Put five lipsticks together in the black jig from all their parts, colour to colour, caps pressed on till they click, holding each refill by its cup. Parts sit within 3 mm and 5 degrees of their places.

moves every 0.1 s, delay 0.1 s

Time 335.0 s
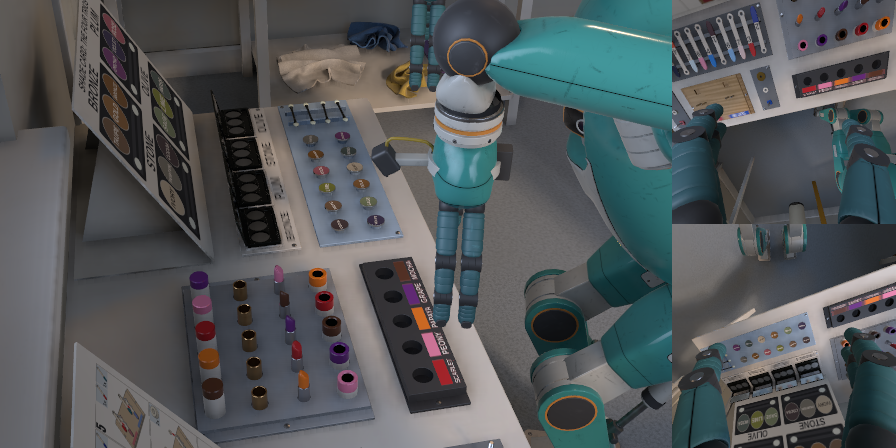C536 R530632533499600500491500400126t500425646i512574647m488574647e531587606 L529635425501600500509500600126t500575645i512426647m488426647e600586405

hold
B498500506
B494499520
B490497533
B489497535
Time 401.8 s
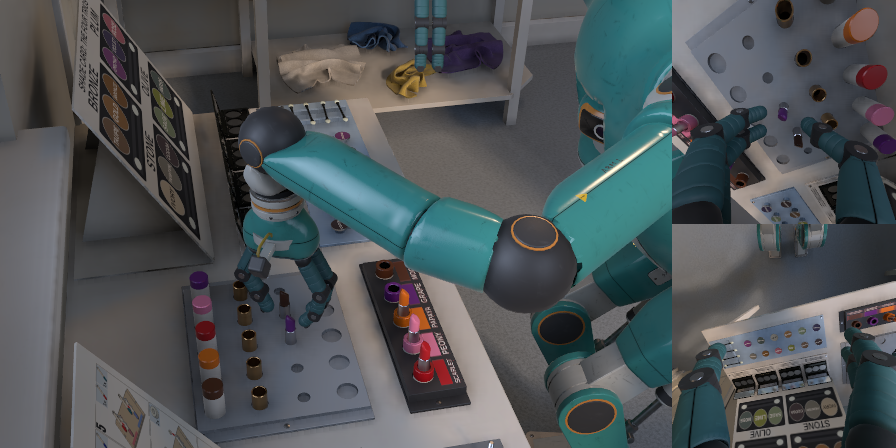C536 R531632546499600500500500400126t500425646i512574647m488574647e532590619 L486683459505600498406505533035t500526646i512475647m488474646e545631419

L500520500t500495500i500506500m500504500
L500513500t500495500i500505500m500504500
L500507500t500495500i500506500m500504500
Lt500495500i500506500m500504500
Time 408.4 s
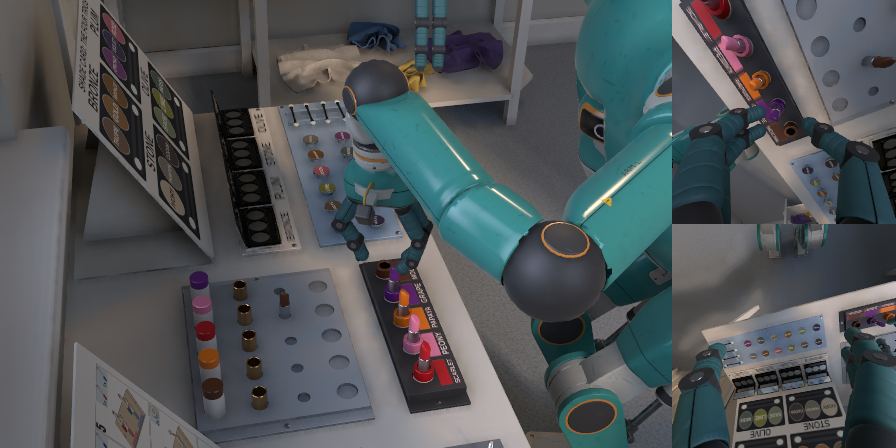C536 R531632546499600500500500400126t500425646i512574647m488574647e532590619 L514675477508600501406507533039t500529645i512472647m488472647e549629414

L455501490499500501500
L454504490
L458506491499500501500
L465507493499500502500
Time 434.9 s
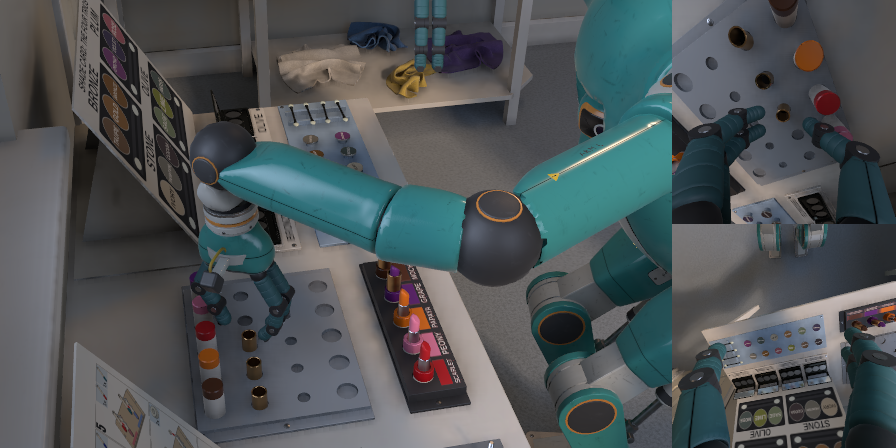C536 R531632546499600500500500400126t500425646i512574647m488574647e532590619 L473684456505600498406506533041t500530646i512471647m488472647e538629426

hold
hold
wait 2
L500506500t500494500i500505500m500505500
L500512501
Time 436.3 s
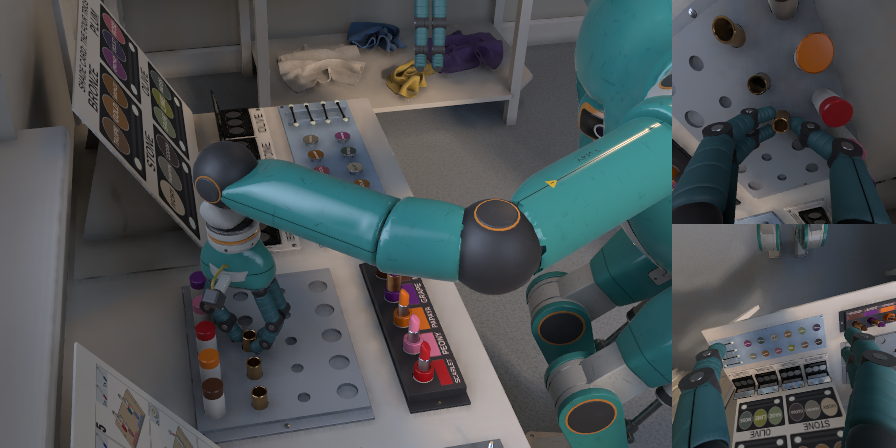C536 R531632546499600500500500400126t500425646i512574647m488574647e532590619 L473690456505600498406505533013t500514646i512484647m488484647e538632426

Lt500499500i500503500m500505500
Lt500496498i500503499m500502499
Lt500493496i500505498m500504498
Lt500492496
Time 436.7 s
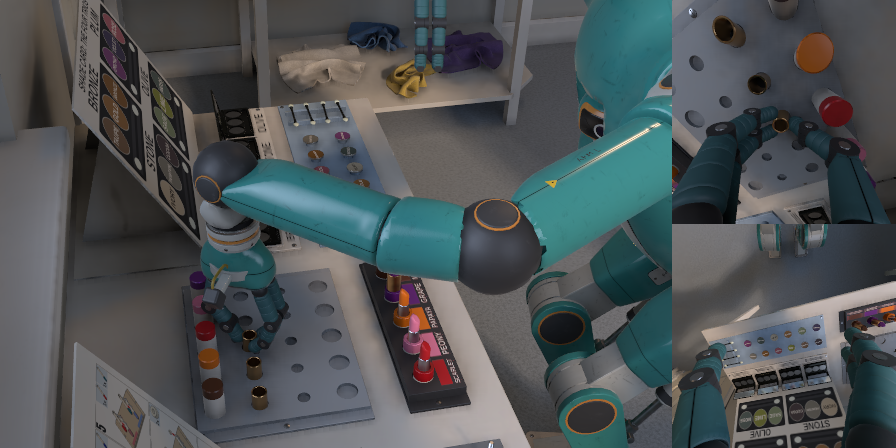C536 R531632546499600500500500400126t500425646i512574647m488574647e532590619 L473690456505600498406505533010t500513646i512485647m488486647e538632426

L500499500t500492497i500506498m500506498
L500496500
L501492500
L510488502
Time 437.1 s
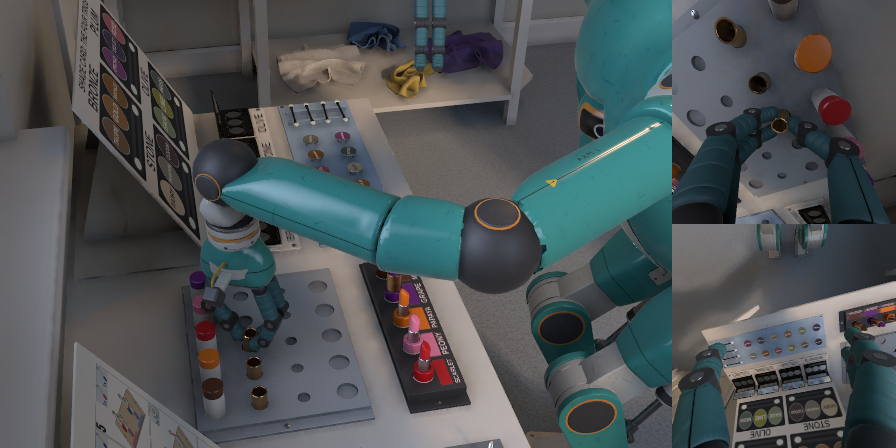C536 R531632546499600500500500400126t500425646i512574647m488574647e532590619 L473690456505600498406505533009t500512645i512486647m488486647e538631426

L520485505
L532482507e517487480
L541480509
L546481510
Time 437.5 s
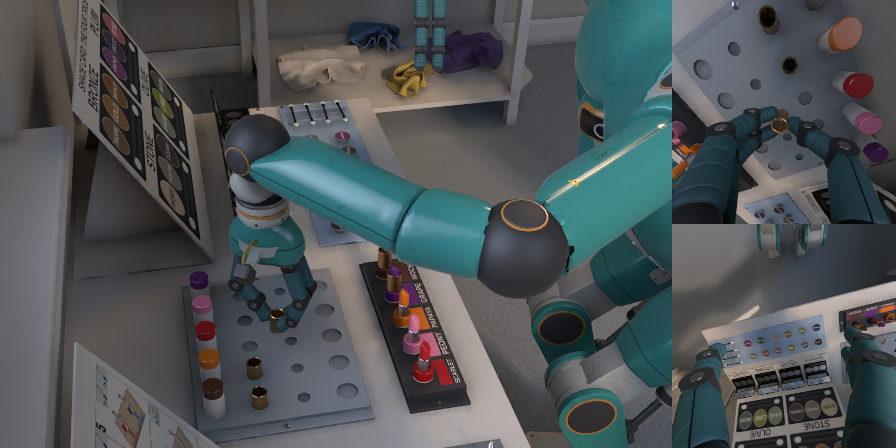C536 R531632546499600500500500400126t500425646i512574647m488574647e532590619 L482683458505600498406505533009t500511646i512486647m488486647e543628420

L547483510
L547483510
L547484510
L544488510
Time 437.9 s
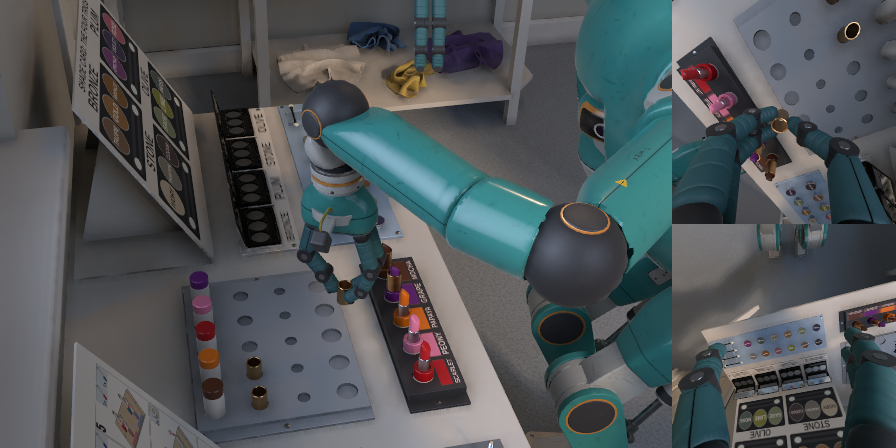C536 R531632546499600500500500400126t500425646i512574647m488574647e532590619 L505674462504600498406505533009t500511646i512486647m488486647e553622411

L539491509
L529496507
L518501504
L508504502
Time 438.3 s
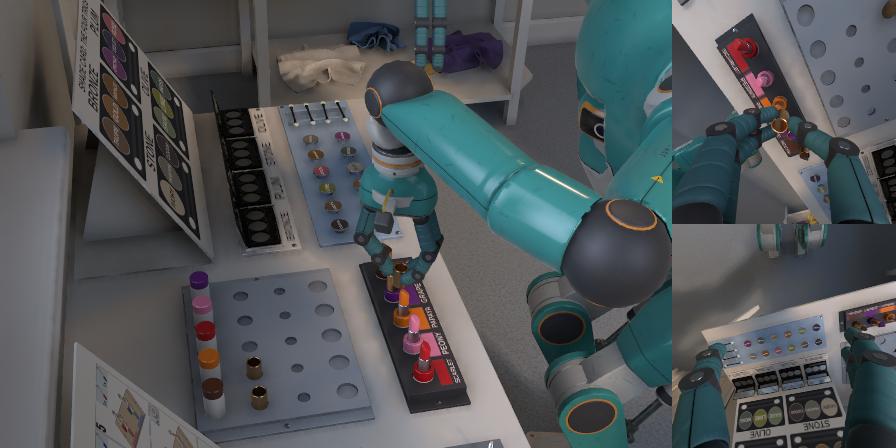C536 R531632546499600500500500400126t500425646i512574647m488574647e532590619 L520671466504600498406505533009t500511646i512486647m488486647e560617406

L502504500
hold
hold
hold
hold
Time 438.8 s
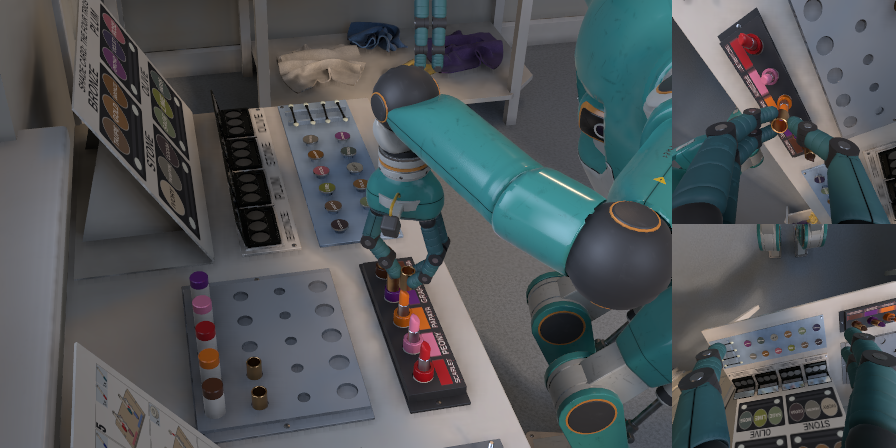C536 R531632546499600500500500400126t500425646i512574647m488574647e532590619 L521672466505600498406505533009t500511646i512486647m488486647e561618405

hold
L499502501499500499500
L499504501499500497500
L499507501
L499510500
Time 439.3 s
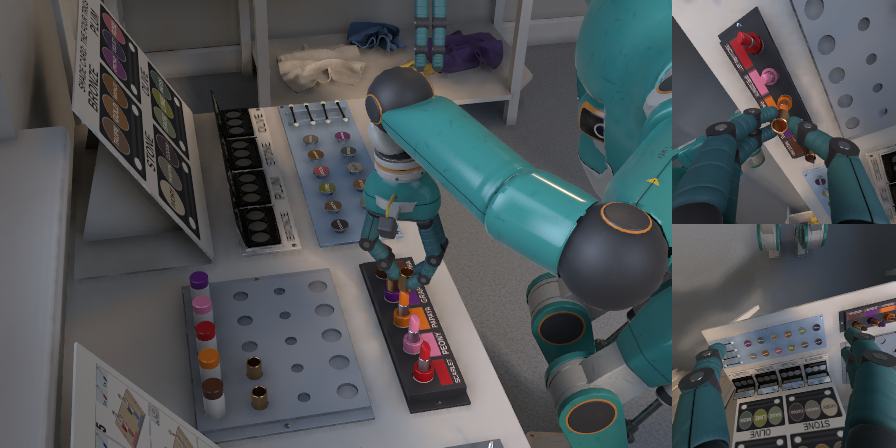C536 R531632546499600500500500400126t500425646i512574647m488574647e532590619 L521673466507600498406508533009t500511646i512486647m488486647e560619406

L500511500
L500512500
L500511500
L500510500
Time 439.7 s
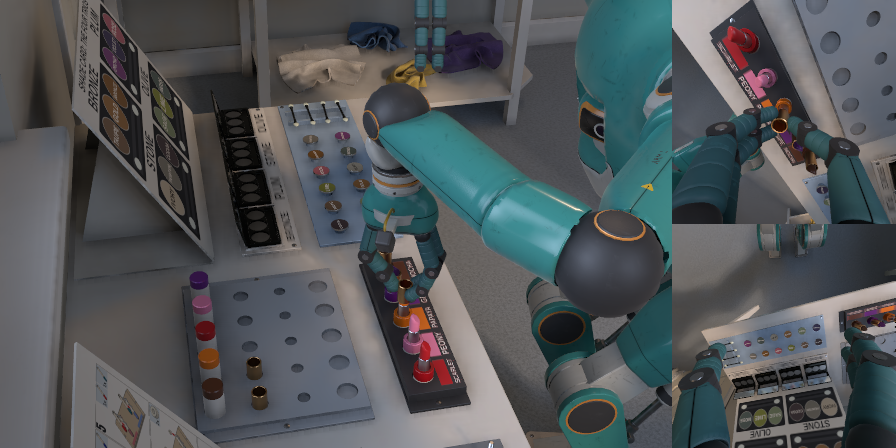C536 R531632546499600500500500400126t500425646i512574647m488574647e532590619 L521679466508600497406508533009t500511646i512486647m488486647e559621406

L500509500
L500510500e499500501
L500508500
L500504500
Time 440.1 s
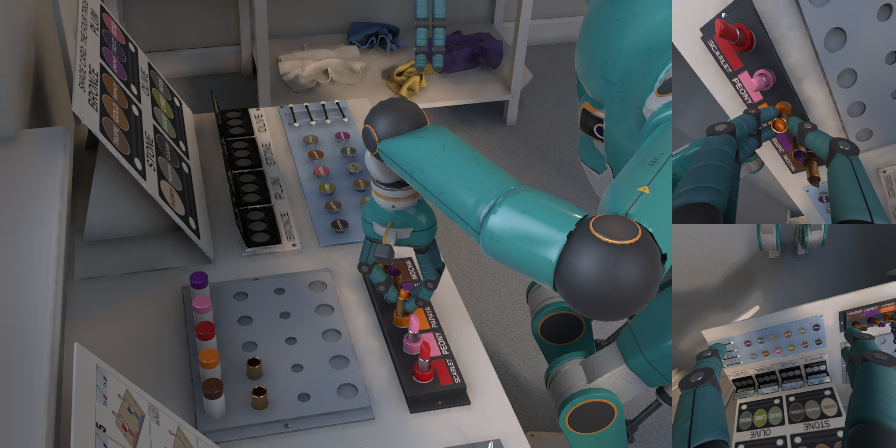C536 R531632546499600500500500400126t500425646i512574647m488574647e532590619 L521683466508600497406508533009t500511646i512486647m488486647e559622406

L500502500
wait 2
Lt500497499i500503499m500503499
Lt500501500i500501500m500501500
Lt500501500i500498500m500498500
Lt500502500i500497500m500497500
Lt500503500i500496500m500496500
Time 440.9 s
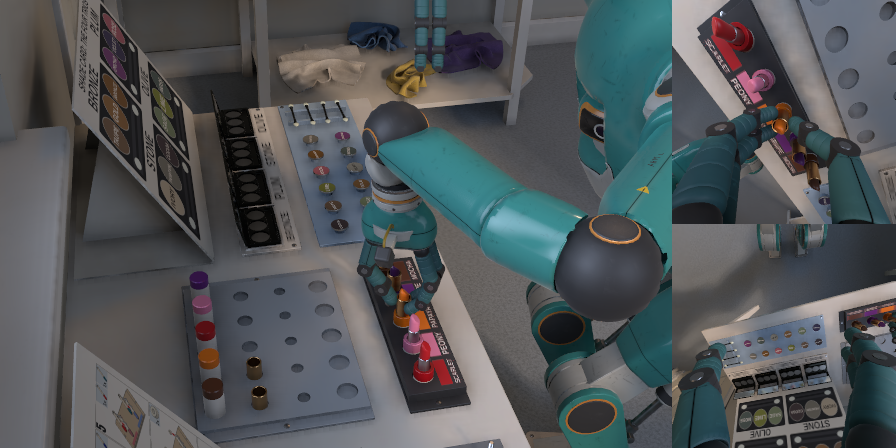C536 R531632546499600500500500400126t500425646i512574647m488574647e532590619 L521684466508600497406508533010t500513646i512485647m488486647e559622406

Lt500510500i500492500m500492500
Lt500515500i500487500m500487500
Li500491500m500490500
hold
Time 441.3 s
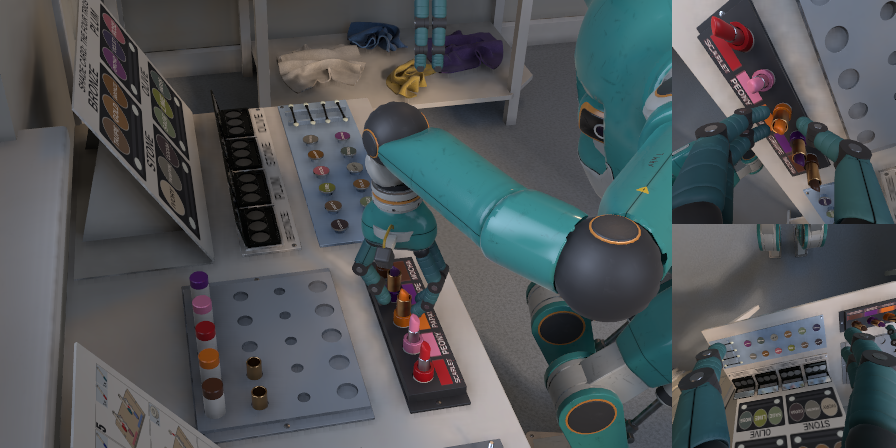C536 R531632546499600500500500400126t500425646i512574647m488574647e532590619 L521684466508600497406508533034t500525646i512474647m488475647e559622406

hold
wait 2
L500497500
L500492500
L500486500
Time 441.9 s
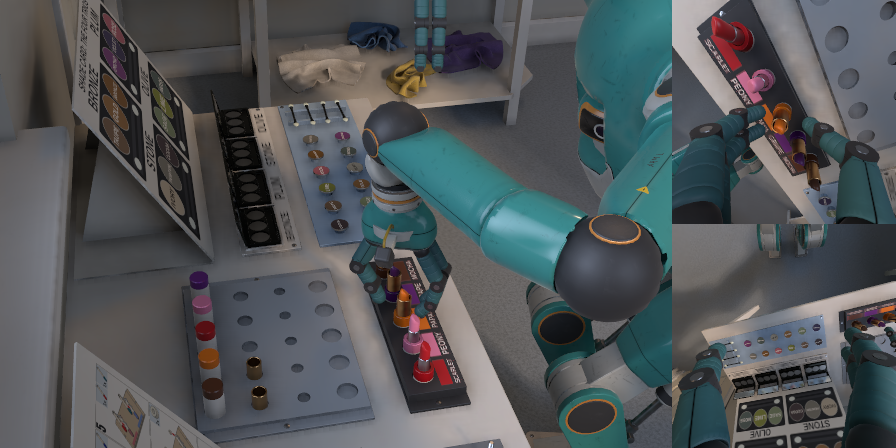C536 R531632546499600500500500400126t500425646i512574647m488574647e532590619 L521683466508600497406508533041t500529646i512472647m488471647e559622406

L500481500
L492482496
L479489490
L468497484500500501500
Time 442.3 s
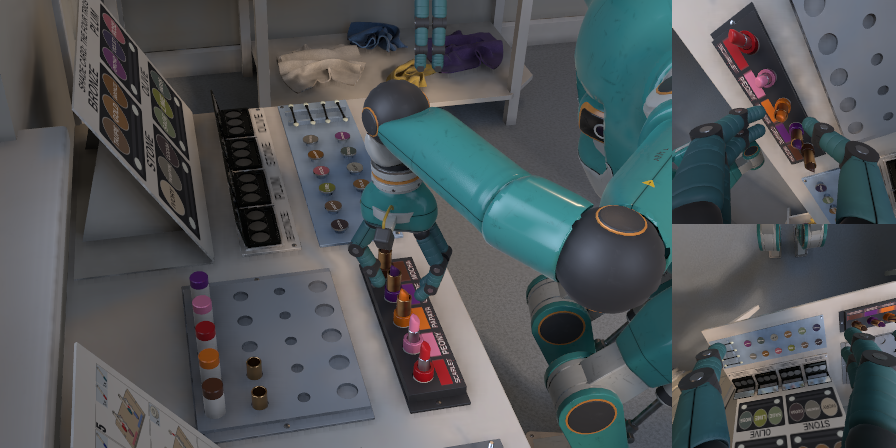C536 R531632546499600500500500400126t500425646i512574647m488574647e532590619 L519676465507600497406508533041t500529646i512472647m488471647e559619406

L461502480
L458504479
L457506479
L457507479500500501500
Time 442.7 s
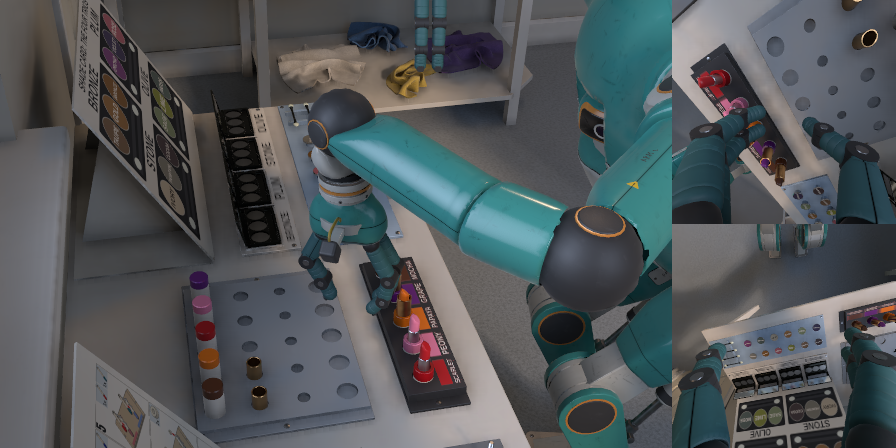C536 R531632546499600500500500400126t500425646i512574647m488574647e532590619 L503676458507600498406508533041t500529646i512472647m488471647e555622409

L458509479
L460510480
L465510482500500502500
L473510486
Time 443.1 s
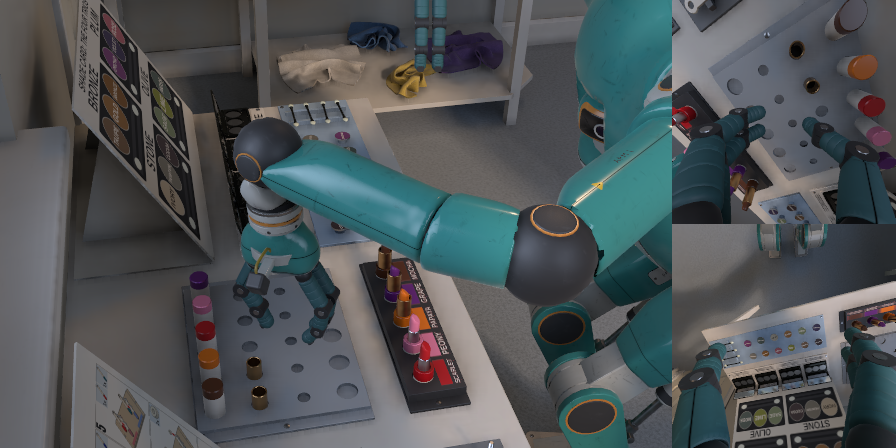C536 R531632546499600500500500400126t500425646i512574647m488574647e532590619 L487679450507600498406507533041t500529646i512472647m488471647e547626416

L482510491
L489509495
L496506498
L499503499
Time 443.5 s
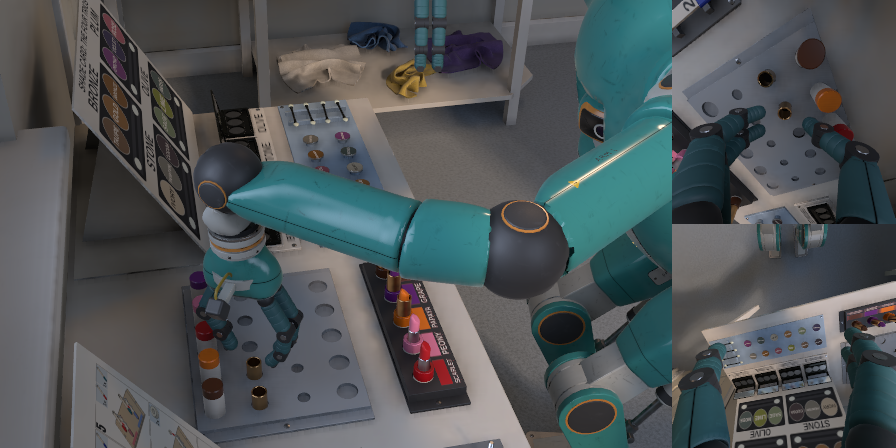C536 R531632546499600500500500400126t500425646i512574647m488574647e532590619 L476684445506600499406506533041t500529646i512472647m488471647e543628421

L500501500
hold
hold
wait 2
L500506500t500494500i500506500m500506500
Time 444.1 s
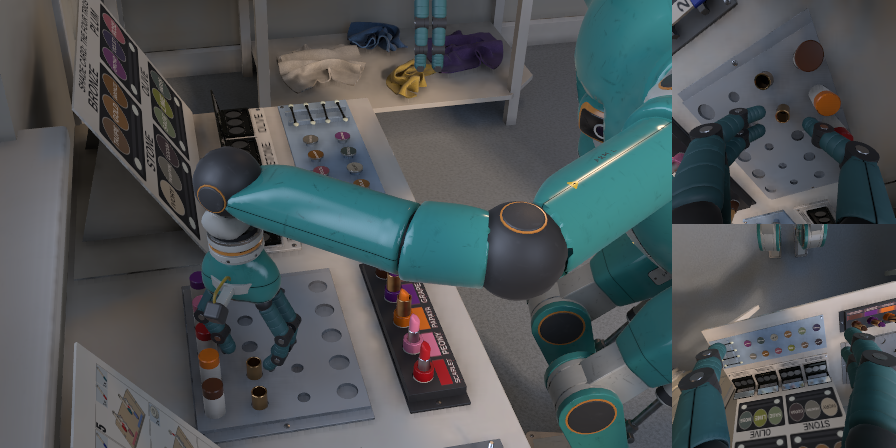C536 R531632546499600500500500400126t500425646i512574647m488574647e532590619 L475685444506600498406506533041t500529646i512472647m488471647e543628421

L500512500
L500513500t500494500i500506500m500506500
L500510500t500494500i500507500m500506500
L500506500t500494500i500506500m500506500
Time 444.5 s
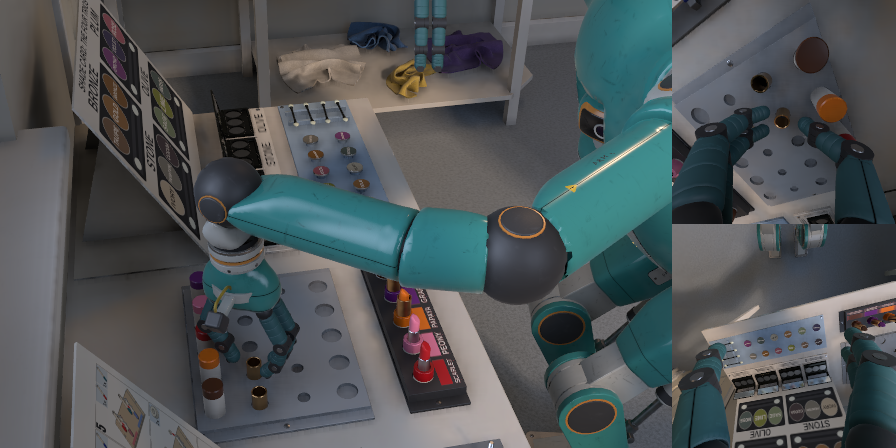C536 R531632546499600500500500400126t500425646i512574647m488574647e532590619 L475689444506600498406506533030t500524646i512477647m488477647e543630421

Lt500494500i500507500m500506500
Lt500494499i500507499m500506499
Lt500494499i500507499m500506499
Lt500495500i500506500m500506500
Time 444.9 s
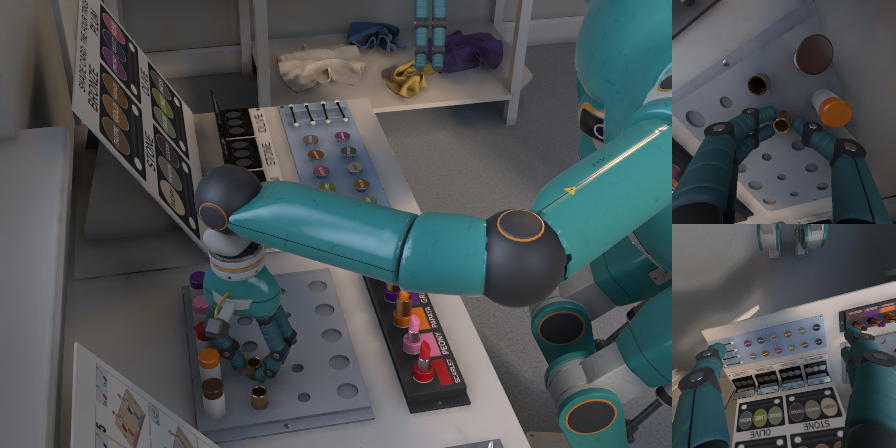C536 R531632546499600500500500400126t500425646i512574647m488574647e532590619 L475690444506600498406506533015t500516646i512485647m488484647e543631421

Lt500501500i500502500m500502500
Lt500497499i500502499m500501499
Lt500493497i500504498m500504498
Li500504498
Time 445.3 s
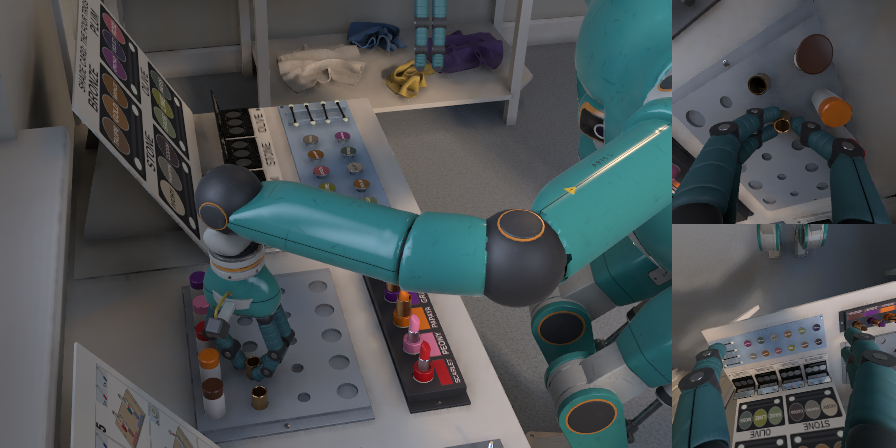C536 R531632546499600500500500400126t500425646i512574647m488574647e532590619 L475690444506600498406506533011t500515646i512488647m488486647e543631421

Lt500493497i500505498m500505498
hold
L500497500t500494498
L502493501
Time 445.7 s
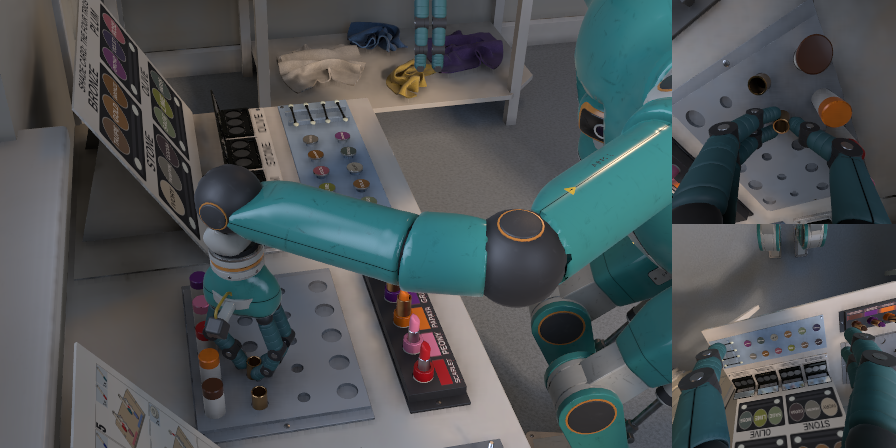C536 R531632546499600500500500400126t500425646i512574647m488574647e532590619 L475690444506600498406506533009t500513645i512488647m488487646e543631421

L510487503
L520484504
L532482506e522484479
L541481509500500500500e526482477
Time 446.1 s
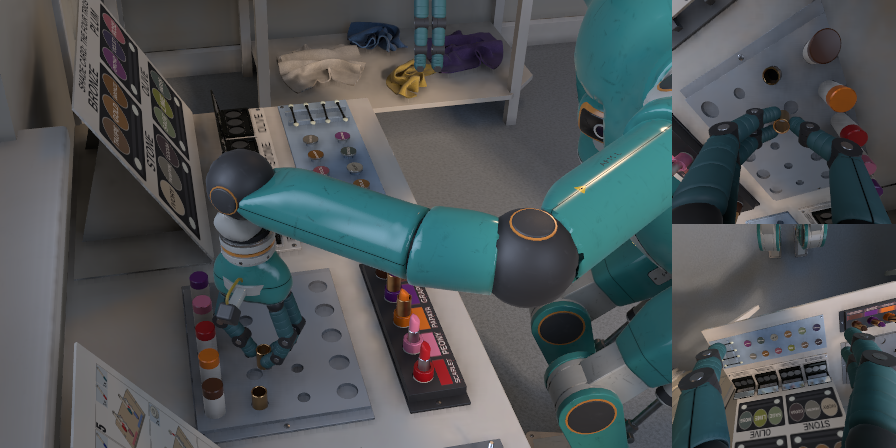C536 R531632546499600500500500400126t500425646i512574647m488574647e532590619 L480685445505600498406506533009t500514645i512488647m488487646e546628417

L545481510
L547482511
L548483510
L547484510
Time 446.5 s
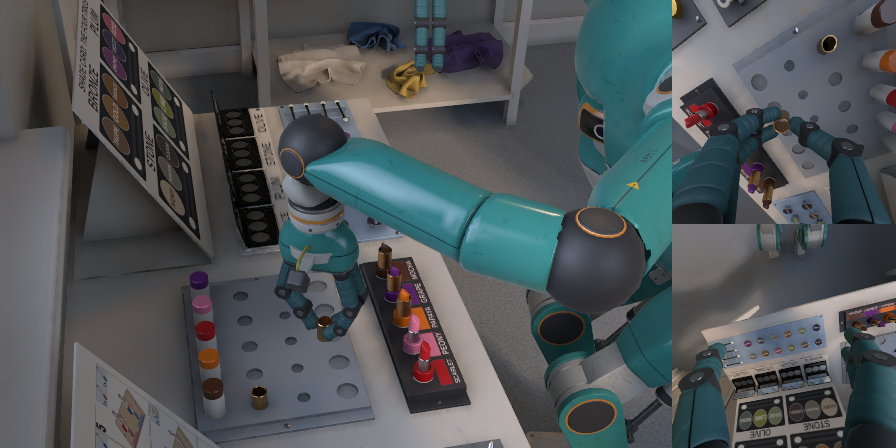C536 R531632546499600500500500400126t500425646i512574647m488574647e532590619 L499677449504600498406505533009t500514645i512488647m488487646e558621407

L543488510
L538492508
L529497506
L519501504
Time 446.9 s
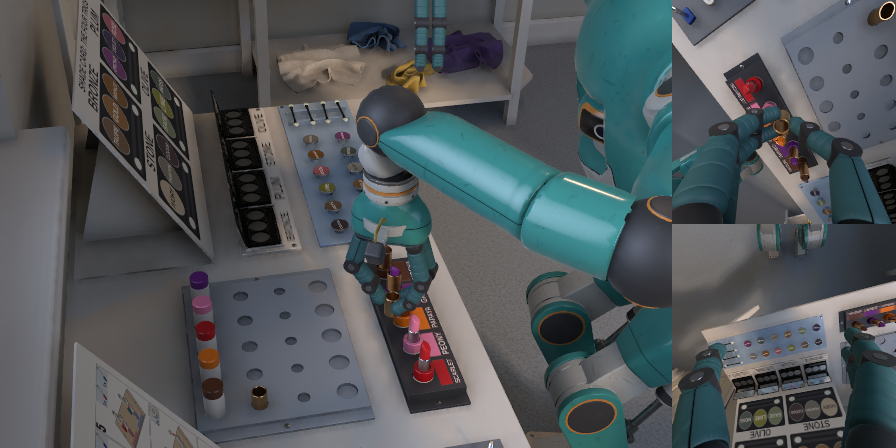C536 R531632546499600500500500400126t500425646i512574647m488574647e532590619 L516672453504600498406505533009t500514645i512488647m488487646e569613402

L508503502
L502503501
hold
L500501500
